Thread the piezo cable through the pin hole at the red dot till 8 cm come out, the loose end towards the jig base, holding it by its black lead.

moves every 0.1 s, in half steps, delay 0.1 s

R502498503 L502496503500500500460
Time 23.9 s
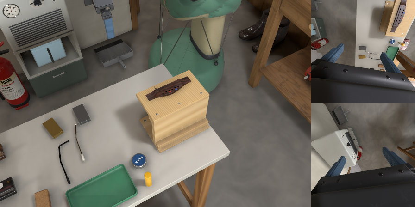C554 R362684587500600500536500407110e383676703 L460663440500600500536500407110e567640502

L506498506500502500460
L512504512500504500460
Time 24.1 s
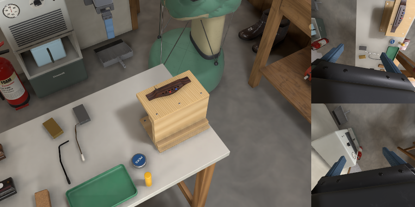C554 R362684587500600500536500407110e383676703 L460663441500600500535500406096e567640502

L525512518500506500460
L539520525500510500460
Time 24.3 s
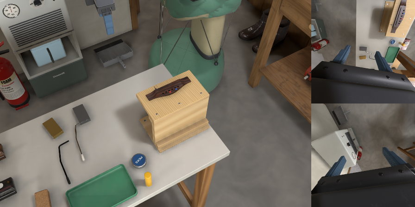C554 R362684587500600500536500407110e383676703 L462664442500600500533500406058e570641502

L557530536500516500462
L569538544500522500500e576538486
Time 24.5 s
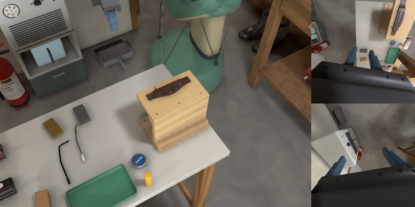C554 R362684587500600500536500407110e383676703 L468668445500600500528500404020e578644501

L581548552500526500500e589550488
L588552559500528500500e594556492
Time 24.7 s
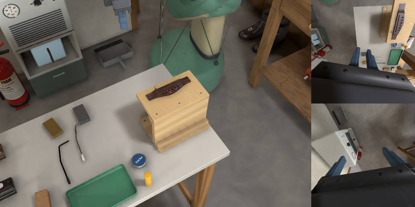C554 R363684587500600500536500407110e383676703 L476673450500600500519500402020e589649500

L591556561500530500500e594536515
L591556561500530500500e589506546
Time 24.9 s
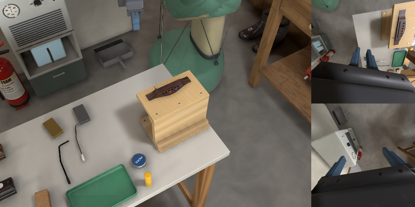C554 R363684587500600500536500407110e383676703 L486680456499600500508500400020e601654501

L591552561502528499500e585510547
L590552560502528499500e582526539
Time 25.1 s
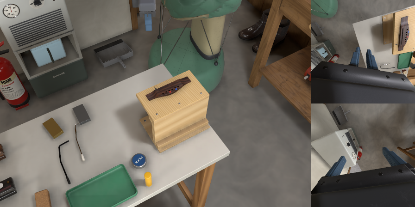C554 R362684588500600500536500407110e383676703 L495686463499600500497500400020e612655508

L590554555501530497500e583542529
L594558558499530498500e586558525
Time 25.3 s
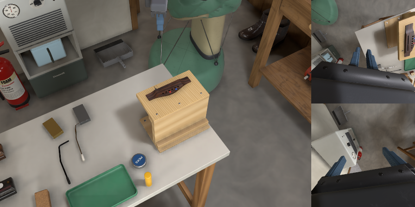C554 R362684588500600500536500407110e383676703 L505692469500600500487500401020e622659512

R501496502 L591564557500530500500e586570522
L583566552502530499500e576570521
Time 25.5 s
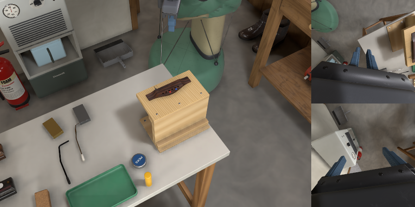C554 R363684587500600500536500407110e383676703 L515699474499600499475499403020e633667516

L572574545501530497500e565566519
L562584537501530497500e557564517
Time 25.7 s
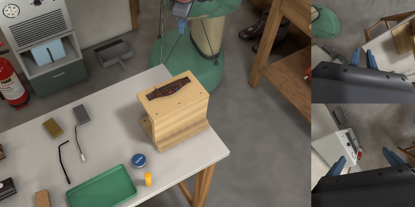C554 R363684587500600500536500407110e383676703 L522707479500600500465500406020e640675519

L554598528500530500500e552566515
L544604518500528500500e541560510
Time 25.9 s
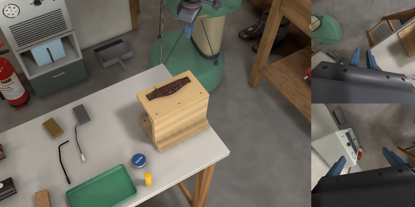C554 R362684587500600500536500407110e383676703 L528718482500600500454500411020e647682521

L539610514499530498500e533554508
L532614511499530498500e526546508
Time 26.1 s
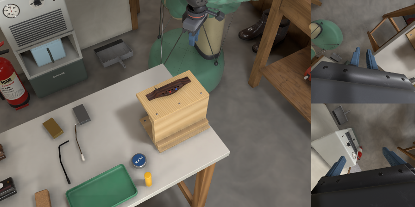C554 R363684587500600500536500407110e383676703 L532731483500600500445500417020e652688523

L530616510500530500500
L530618510500530500500
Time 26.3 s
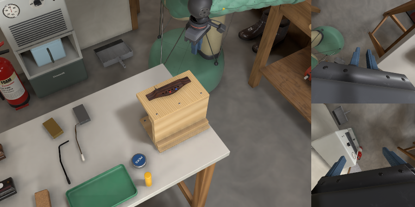C554 R362684587500600500536500407110e383676703 L535744484500600500436500423020e655693525

L530616507500530500500
L529618508500530500500e509506511
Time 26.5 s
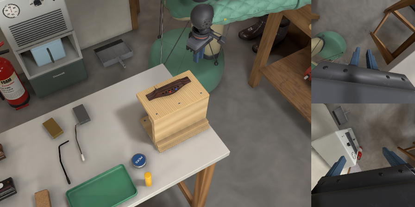C554 R362684587500600500536500407110e383676703 L538757485500600500428500431020e657697527

L525618506500530500500
L519618505497528499500
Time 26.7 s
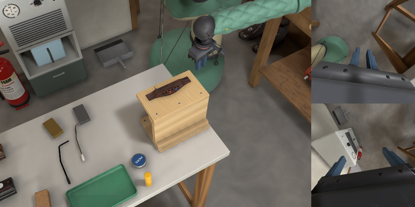C554 R362684587500600500536500407110e383676703 L541770485500600501420500440020e658696529

L514618503497528499500
L508620502500530500500e484520463
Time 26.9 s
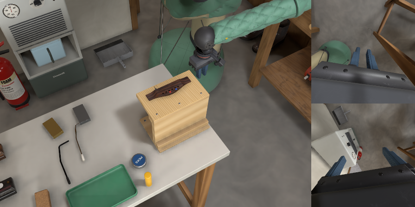C554 R362684587500600500536500407110e383676703 L543783485500600500414500448020e658698527

L503620501500530500500e480526451
L499624498498530501500e473526444
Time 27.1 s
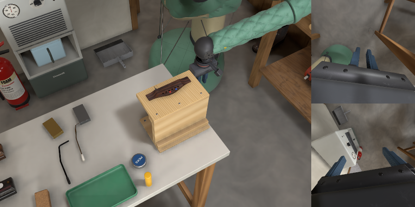C554 R362684587500600500536500407110e383676703 L543797485500600501409500458020e656701523

L496618498498530501500e464524437
L495618499498530501500e459526433
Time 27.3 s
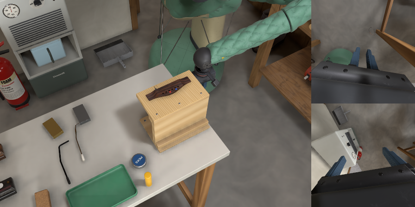C554 R362684587500600500536500407110e383676703 L542810485500600500405500469020e653703517

L495620499498530501500e452530429
L496620498499528498500e450532425
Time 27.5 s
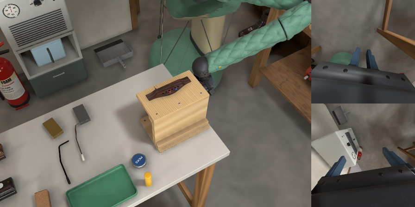C554 R362684587500600500536500407110e383676703 L542823484500600500402500479020e649706510

L496622498499528498500e443538422
L495622496498524501500e444544427
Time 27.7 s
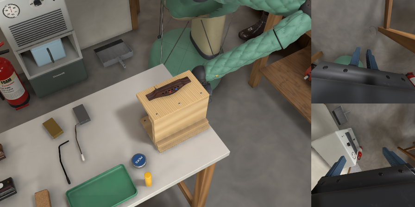C554 R362684587500600500536500407110e383676703 L541837484500600500401500490020e643709502

L496620498498518501500e437548428
L496620498498514501500e433552428
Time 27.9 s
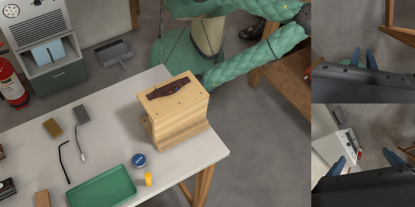C554 R362684587500600500536500407110e383676703 L541851484500600500400500497020e637714495

L496620498500510500500e426556428
L495620496e422560430
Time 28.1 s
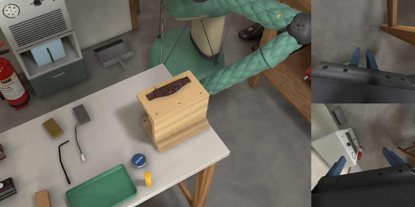C554 R362684587500600500536500407110e383676703 L540864483500600500400500501020e630720488

L495622496e416560432
L495622496e409568436
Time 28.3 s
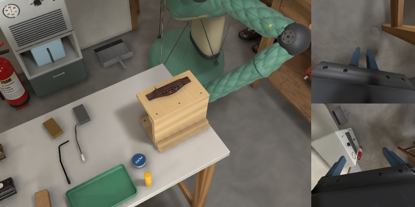C554 R362684587500600500536500407110e383676703 L540877483500600500400500501020e621726481

L495624499
L495620499498502501500
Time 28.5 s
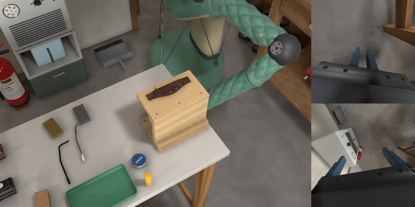C554 R362684587500600500536500407110e383676703 L539891482500600501400500501020e612733475

L495620496
L495616496
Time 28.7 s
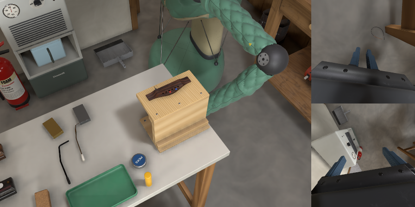C554 R362684587500600500536500407110e383676703 L539904482500600500400500502020e601740469

L492614495
L491606496
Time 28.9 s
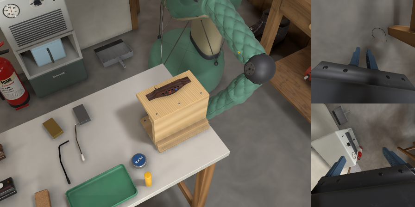C554 R362684587500600500536500407110e383676703 L538917481500600500400500502020e590748466

L490598495e401576480
L486592492e406576487
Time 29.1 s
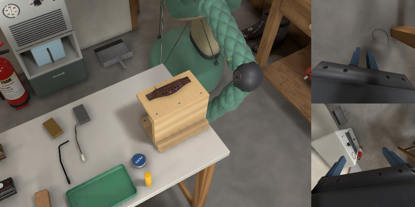C554 R362684587500600500536500407110e383676703 L537928481500600500400500502020e580756463

L482582490e422572496
L486578492e441574503
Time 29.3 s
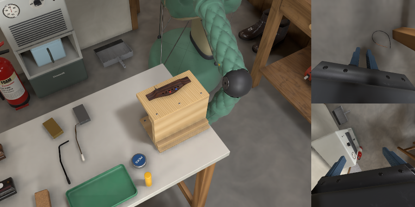C554 R362684587500600500536500407110e383676703 L535937479500600500400500502020e572763463

L483574492
L485566491
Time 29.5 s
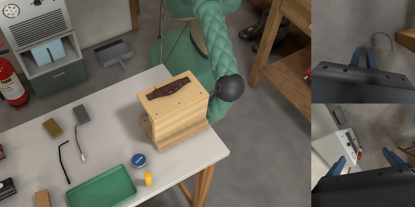C554 R362684587500600500536500407110e383676703 L533946479500600500400500502020e567770464

L486554492
L490544495
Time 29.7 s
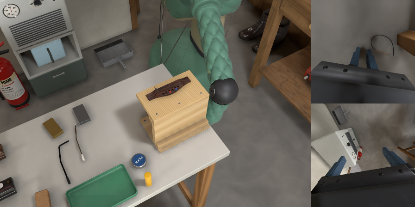C554 R362684587500600500536500407110e383676703 L531953478500600500400500502020e562776464

L491532496
L493522497
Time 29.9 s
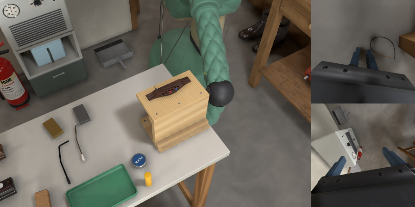C554 R362684587500600500536500407110e383676703 L531957477500600500400500502020e560779465

L496510498
hold
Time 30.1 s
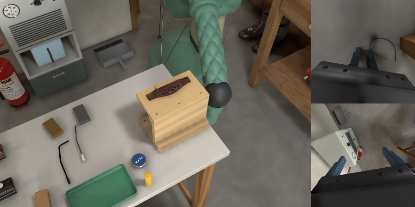C554 R362684587500600500536500407110e383676703 L530958477500600500400500502020e559781466

L501498502
hold
